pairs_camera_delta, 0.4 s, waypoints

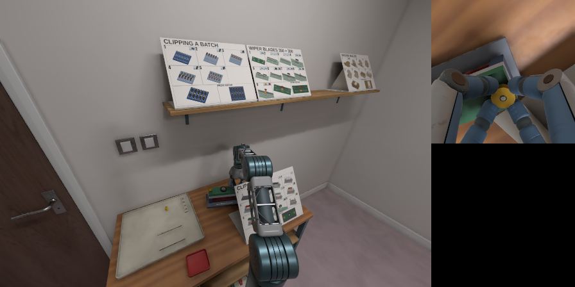R 139 282 945, 0 90 44, 50 38 -77, 23, tips 0 -21 157, 21 0 157, 0 21 158, -21 0 157. Base. Camera 1589, 0 -89 -45

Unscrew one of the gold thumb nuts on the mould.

position x=+0 y=-2 z=-1 rotation rx=-0.1 ry=-39.7 rz=-19.9 grip=-15 thumb thumb_x=+0 thumb_y=+10 thumb_z=-5 index index_x=-15 index_y=+0 index_z=-8 middle middle_x=+0 middle_y=-19 middle_z=-10 ring ring_x=+16 ring_y=+0 ring_z=-8 | base forward=+0 left=+0 turn_left=+0.0
